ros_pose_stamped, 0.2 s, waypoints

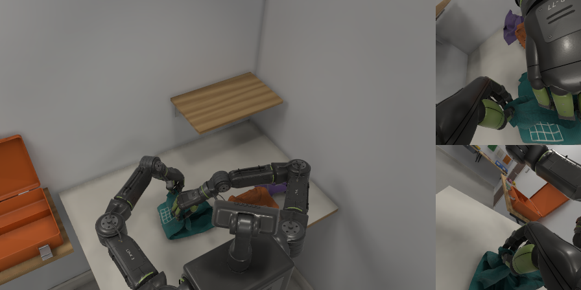R 413 -27 129, 9 28 -96, 28 91 29, 2, tips 16 43 122, 21 60 125, 4 59 125, -13 54 122, -28 57 109. L 539 -60 130, -2 9 -100, -11 99 9, 0, tips 16 -44 121, 22 -59 124, 4 -59 124, -13 -56 122, -27 -58 109. Base. Camera -413 401 1429, 59 -41 -70, -54 -84 5
right_pose: {position: {x: 0.4131, y: -0.0271, z: 0.1287}, orientation: {x: 0.149, y: 0.978, z: 0.145, w: 0.024}}
right_gripper: {position: 0.0016}
right_thumb: {thumb_x: 0.0159, thumb_y: 0.0430, thumb_z: 0.1219}
right_index: {index_x: 0.0212, index_y: 0.0598, index_z: 0.1251}
right_middle: {middle_x: 0.0041, middle_y: 0.0593, middle_z: 0.1251}
right_ring: {ring_x: -0.0128, ring_y: 0.0542, ring_z: 0.1218}
right_little: {little_x: -0.0277, little_y: 0.0566, little_z: 0.1092}
left_pose: {position: {x: 0.5389, y: -0.0600, z: 0.1304}, orientation: {x: 0.054, y: -0.997, z: -0.046, w: 0.005}}
left_gripper: {position: 0.0000}
left_thumb: {thumb_x: 0.0164, thumb_y: -0.0441, thumb_z: 0.1212}
left_index: {index_x: 0.0217, index_y: -0.0592, index_z: 0.1244}
left_middle: {middle_x: 0.0036, middle_y: -0.0588, middle_z: 0.1237}
left_ring: {ring_x: -0.0126, ring_y: -0.0564, ring_z: 0.1216}
left_little: {little_x: -0.0272, little_y: -0.0580, little_z: 0.1094}
base: {forward: 0.0000, left: 0.0000, turn_left: 0.000}

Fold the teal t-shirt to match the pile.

right_pose: {position: {x: 0.4087, y: -0.0502, z: 0.1189}, orientation: {x: 0.153, y: 0.974, z: 0.163, w: 0.028}}
right_gripper: {position: 0.0000}
right_thumb: {thumb_x: 0.0171, thumb_y: 0.0550, thumb_z: 0.1169}
right_index: {index_x: 0.0205, index_y: 0.0507, index_z: 0.1219}
right_middle: {middle_x: 0.0043, middle_y: 0.0537, middle_z: 0.1225}
right_ring: {ring_x: -0.0128, ring_y: 0.0540, ring_z: 0.1217}
right_little: {little_x: -0.0276, little_y: 0.0573, little_z: 0.1092}
left_pose: {position: {x: 0.5327, y: -0.0850, z: 0.1202}, orientation: {x: 0.059, y: -0.997, z: -0.051, w: 0.004}}
left_gripper: {position: 0.0005}
left_thumb: {thumb_x: 0.0171, thumb_y: -0.0530, thumb_z: 0.1171}
left_index: {index_x: 0.0209, index_y: -0.0508, index_z: 0.1215}
left_middle: {middle_x: 0.0039, middle_y: -0.0574, middle_z: 0.1229}
left_ring: {ring_x: -0.0127, ring_y: -0.0571, ring_z: 0.1216}
left_little: {little_x: -0.0271, little_y: -0.0580, little_z: 0.1094}
base: {forward: -0.0001, left: 0.0001, turn_left: 0.000}
